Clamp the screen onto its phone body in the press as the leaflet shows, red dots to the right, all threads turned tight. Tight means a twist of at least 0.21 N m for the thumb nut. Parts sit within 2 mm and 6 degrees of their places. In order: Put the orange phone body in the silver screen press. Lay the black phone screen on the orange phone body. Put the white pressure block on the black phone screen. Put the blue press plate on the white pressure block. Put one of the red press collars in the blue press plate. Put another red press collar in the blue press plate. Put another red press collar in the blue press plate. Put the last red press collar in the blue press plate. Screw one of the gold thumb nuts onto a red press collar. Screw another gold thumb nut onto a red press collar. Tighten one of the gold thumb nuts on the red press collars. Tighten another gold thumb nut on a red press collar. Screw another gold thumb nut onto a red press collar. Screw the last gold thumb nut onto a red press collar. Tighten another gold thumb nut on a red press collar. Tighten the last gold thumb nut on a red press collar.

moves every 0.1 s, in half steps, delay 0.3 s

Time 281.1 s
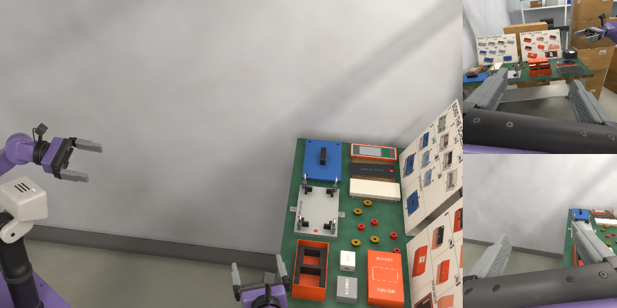C536 R519762501490507599598485511094e479812400 L411751584597507478477527406094e295803594

hold
R500496500 L500496500
R500486500e500486500 L500486500e500486500
R500470500e500470500 L500472500e500470500
R500456500e499454499 L500456500e500456500
R499444499e503448503 L499444499e501446501
R500436500e504444504 L500436500e504440502
R500438500e504446504 L500440500e503442500
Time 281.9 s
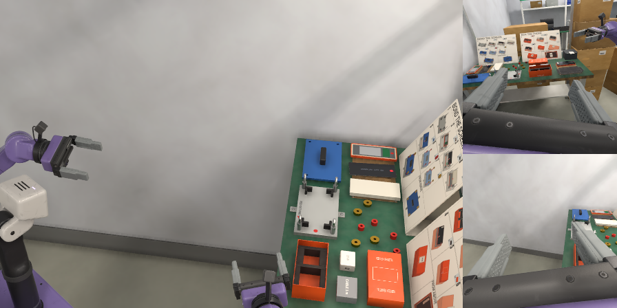C536 R519760501490507599598486511094e480810401 L411749584597507478477527406094e295800594

R500450500e501450501 L500448500e500450500
R500454500e500454500 L500452500e500454500
R500456500e499456499 L500454500e500456500
R500456500e500456500 L500456500e500458500
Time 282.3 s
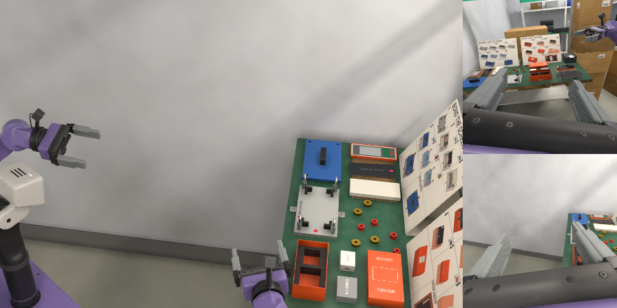C536 R519749501490507599598486511094e480800401 L411738584597507478477527406094e295790594

R500458500e500458500 L500460500e499460499
R500462500e500462500 L500462500e499462501
R500458500e499458499 L500458500e499458499
R500456500e499456499 L500456500e500456500
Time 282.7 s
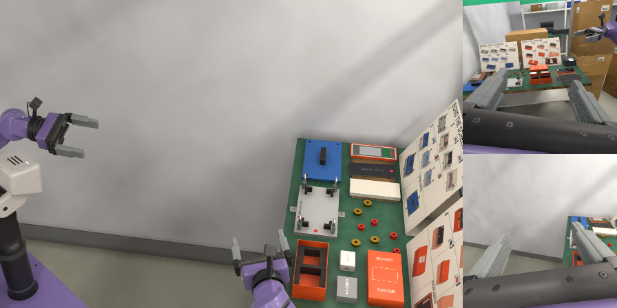C536 R519741501490507599598485511094e480792401 L411730584597507478477527406094e295782594

R500458500e499456499 L497458500e499458499
R500460500e499458499 L499460501e500460500
R500466500e497462497 L500466500e497464500
R500478500e496470496 L500478500e497474500
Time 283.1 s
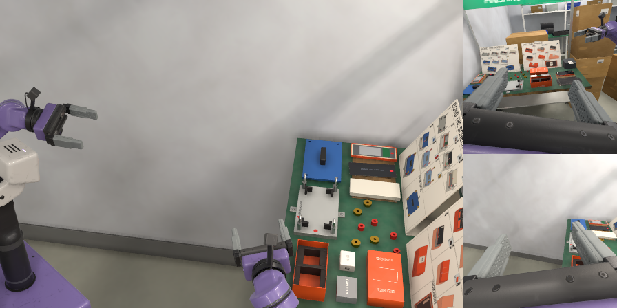C536 R519734501490507599598485511094e480785401 L411722584597507478477527406094e295775594

hold
L500498500
hold
hold
